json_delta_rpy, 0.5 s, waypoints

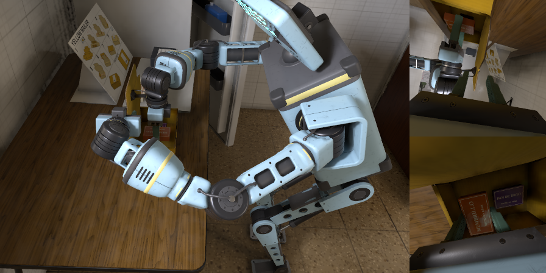R 568 67 830, 0 0 -100, 3 -100 0, 54. L 646 166 974, 4 -94 -35, 100 4 0, 40. Base. Camera 447 940 1577, -4 -76 -65, -100 -2 8

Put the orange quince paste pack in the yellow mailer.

{"right": {"position": {"x": 1.1, "y": 1.4, "z": -60.7}, "grip": 0.47}, "left": {"position": {"x": 0.2, "y": -0.4, "z": 0.0}}, "base": {"forward": -0.1, "left": 0.2, "turn_left": 0.0}}
